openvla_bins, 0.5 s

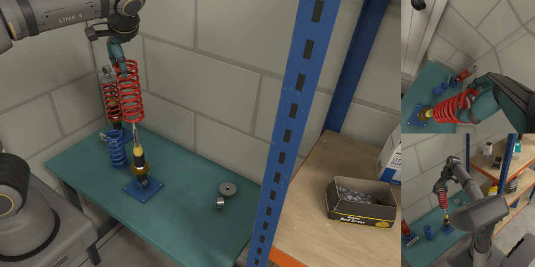R -197 -154 754, 5 83 56, -48 -47 74, 34, tips 12 16 104, 18 60 105, 3 65 105. Base. Camera 785, 1 -79 -62

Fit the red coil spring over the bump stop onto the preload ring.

127 154 147 126 127 129 60 128 128 128 128 128 128 128 128 128 128 128 128
